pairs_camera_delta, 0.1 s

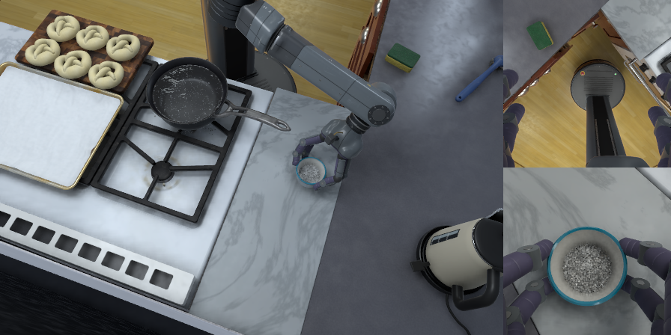R 168 12 1043, -54 66 53, -59 -74 32, 71, tips 22 -46 176, 22 44 176, -22 40 175, -22 -40 175. L 326 -504 838, -2 41 91, -88 42 -21, 151, tips 22 88 176, 22 -88 176, -22 -88 176, -22 88 176. Camera 985, 2 -41 -91

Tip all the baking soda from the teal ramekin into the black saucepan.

R: position x=+2 y=-3 z=-7 grip=-16 thumb thumb_x=+0 thumb_y=+16 thumb_z=-3 index index_x=+0 index_y=-23 index_z=-5 middle middle_x=+0 middle_y=-23 middle_z=-6 ring ring_x=+0 ring_y=+23 ring_z=-6 | L: position x=+0 y=+0 z=+0
